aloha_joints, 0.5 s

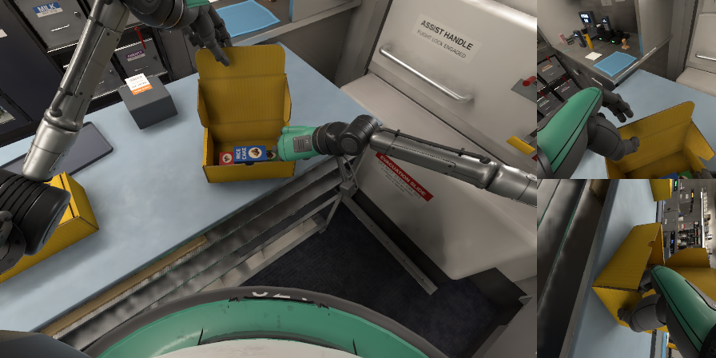R joints 54 40 -81 96 65 -29 -61, 495 -22 40, 61 7 -79, -18 98 -4, 3, tips 14 37 124, 24 56 125, 4 55 124, -10 43 56, -22 42 51. L joints 40 28 -25 106 34 -81 50, 566 127 261, 12 -40 -91, -98 -16 -6, 31, tips 15 -23 124, 23 -70 126, 6 -70 126, -10 -40 66, -21 -39 60. Torso joints 363. Base. Head 4 56. Camera 79 5 557, 54 4 -84, 7 -100 0
[0.706, 0.493, -0.429, 1.844, 0.593, -1.422, 0.871, 0.33, 0.015, -0.023, 0.124, 0.023, -0.070, 0.126, 0.006, -0.070, 0.126, -0.010, -0.040, 0.066, -0.021, -0.039, 0.060, 0.939, 0.699, -1.408, 1.668, 1.139, -0.509, -1.065, 0.04, 0.014, 0.037, 0.124, 0.024, 0.056, 0.125, 0.004, 0.055, 0.124, -0.010, 0.043, 0.056, -0.022, 0.042, 0.051, 0.363, 0.000, 0.000, 0.000, 0.067, 0.977]

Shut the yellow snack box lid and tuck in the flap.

[0.707, 0.491, -0.432, 1.837, 0.590, -1.417, 0.870, 0.14, 0.015, -0.031, 0.124, 0.023, -0.058, 0.126, 0.006, -0.059, 0.126, -0.010, -0.040, 0.066, -0.021, -0.039, 0.060, 0.934, 0.687, -1.419, 1.640, 1.151, -0.500, -1.090, 0.00, 0.019, 0.067, 0.110, 0.021, 0.041, 0.119, 0.005, 0.044, 0.118, -0.011, 0.043, 0.056, -0.021, 0.041, 0.052, 0.362, 0.000, 0.000, 0.000, 0.067, 0.977]
